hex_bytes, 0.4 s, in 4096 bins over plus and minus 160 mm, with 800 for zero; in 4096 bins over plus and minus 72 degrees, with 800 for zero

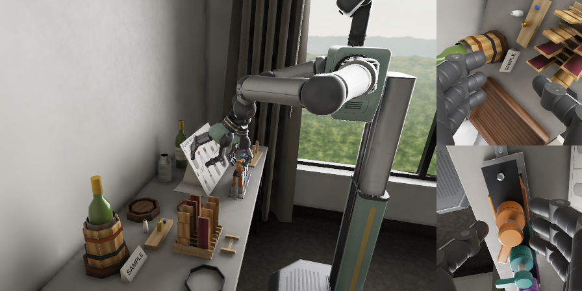R 126 580 1283, -1 100 0, -92 -1 38, 45, tips 0 -31 145, 23 28 146, 0 32 147, -23 29 146. L -47 401 915, -61 79 -3, 78 61 11, 48, tips 0 34 145, 23 -32 147, 0 -32 147, -23 -32 147. Base. Camera 1533, 1 36 93, 100 -3 0

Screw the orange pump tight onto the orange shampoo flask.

80180E6A37FC80251EA808008008008008008008008008008008008008008008008008008009F6800800800800800800800800800800800800800800800
